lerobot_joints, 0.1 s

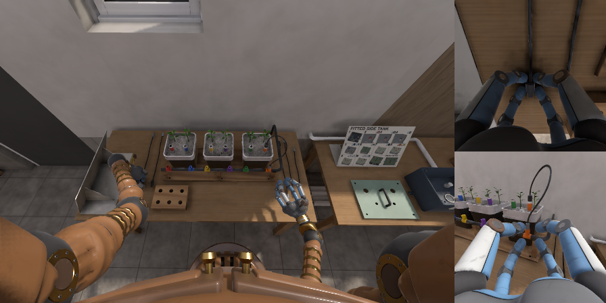R joints 12 -23 14 81 122 -56 3, 498 -295 189, 95 32 1, 25 -70 -68, 37, tips 0 -28 179, 28 0 179, 0 28 179, -28 0 179. L joints 19 23 24 49 -9 -69 96, 583 553 7, 4 0 -100, 70 -72 2, 27, tips 0 21 179, 21 0 179, 0 -26 179, -27 0 179. Torso joints 617. Base. Head 0 57. Camera 103 1 1116, 54 0 -84, 0 -100 0
{"right_j1.pos": 12.5, "right_j2.pos": -23.2, "right_j3.pos": 14.3, "right_j4.pos": 81.2, "right_j5.pos": 122.2, "right_j6.pos": -55.5, "right_j7.pos": 2.9, "right_grip.pos": 19, "right_thumb_x.pos": 0.0, "right_thumb_y.pos": -27.9, "right_thumb_z.pos": 179.1, "right_index_x.pos": 27.9, "right_index_y.pos": 0.2, "right_index_z.pos": 178.7, "right_middle_x.pos": 0.2, "right_middle_y.pos": 28.3, "right_middle_z.pos": 179.2, "right_ring_x.pos": -27.6, "right_ring_y.pos": 0.1, "right_ring_z.pos": 178.9, "left_j1.pos": 18.9, "left_j2.pos": 22.8, "left_j3.pos": 24.4, "left_j4.pos": 49.4, "left_j5.pos": -8.5, "left_j6.pos": -68.9, "left_j7.pos": 95.5, "left_grip.pos": 14, "left_thumb_x.pos": 0.0, "left_thumb_y.pos": 21.4, "left_thumb_z.pos": 178.8, "left_index_x.pos": 21.4, "left_index_y.pos": -0.2, "left_index_z.pos": 179.3, "left_middle_x.pos": 0.5, "left_middle_y.pos": -25.7, "left_middle_z.pos": 178.7, "left_ring_x.pos": -26.6, "left_ring_y.pos": 0.3, "left_ring_z.pos": 178.6, "t1.pos": 617.2, "forward.pos": 0.0, "left.pos": 0.0, "turn_left.pos": 0.0, "pan.pos": 0.0, "tilt.pos": 57.2}

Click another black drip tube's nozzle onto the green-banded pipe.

{"right_j1.pos": 12.4, "right_j2.pos": -23.2, "right_j3.pos": 14.3, "right_j4.pos": 81.2, "right_j5.pos": 122.2, "right_j6.pos": -55.5, "right_j7.pos": 2.9, "right_grip.pos": 19, "right_thumb_x.pos": 0.0, "right_thumb_y.pos": -27.9, "right_thumb_z.pos": 179.2, "right_index_x.pos": 27.8, "right_index_y.pos": 0.2, "right_index_z.pos": 178.7, "right_middle_x.pos": 0.3, "right_middle_y.pos": 28.0, "right_middle_z.pos": 179.0, "right_ring_x.pos": -27.5, "right_ring_y.pos": 0.1, "right_ring_z.pos": 179.0, "left_j1.pos": 18.9, "left_j2.pos": 22.8, "left_j3.pos": 24.4, "left_j4.pos": 49.2, "left_j5.pos": -8.3, "left_j6.pos": -68.5, "left_j7.pos": 95.4, "left_grip.pos": 13, "left_thumb_x.pos": 0.0, "left_thumb_y.pos": 16.4, "left_thumb_z.pos": 178.8, "left_index_x.pos": 15.5, "left_index_y.pos": -0.2, "left_index_z.pos": 178.7, "left_middle_x.pos": 0.1, "left_middle_y.pos": -27.6, "left_middle_z.pos": 178.7, "left_ring_x.pos": -28.1, "left_ring_y.pos": 0.1, "left_ring_z.pos": 178.6, "t1.pos": 617.1, "forward.pos": 0.0, "left.pos": 0.0, "turn_left.pos": 0.0, "pan.pos": 0.0, "tilt.pos": 57.3}
